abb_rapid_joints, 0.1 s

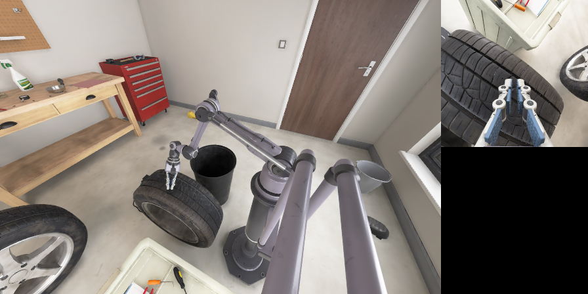R joints 4 69 154 30 94 47, 508 79 690, -3 50 -87, 77 56 30, 8. Camera 37 403 1396, 33 -69 -64, -90 -43 0
MoveAbsJ [4.3,68.5,154.2,29.8,93.8,46.9], vmax, fine, tool0;
g_MoveTo 8.0;

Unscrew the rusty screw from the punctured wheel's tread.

MoveAbsJ [4.3,68.6,154.2,29.8,93.8,47.0], vmax, fine, tool0;
g_MoveTo 9.0;
